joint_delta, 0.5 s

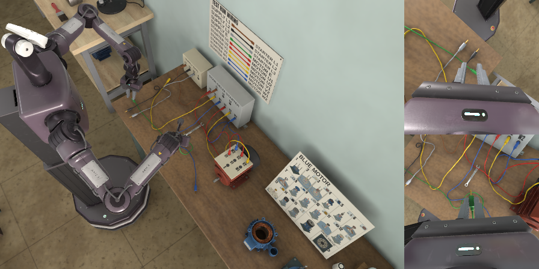R joints 39 65 -45 108 -60 -7 66, 511 -215 204, 35 44 -83, 78 -62 0, 11. L joints 82 49 -108 109 -72 3 17, 350 186 119, -25 -9 -96, -72 68 13, 23. Torso joints 830. Base. Camera 332 -917 1520, 18 45 -87, 92 -38 0

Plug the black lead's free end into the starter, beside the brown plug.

R498500499499503499498489 L477421410383534627145500 T502 B500500500
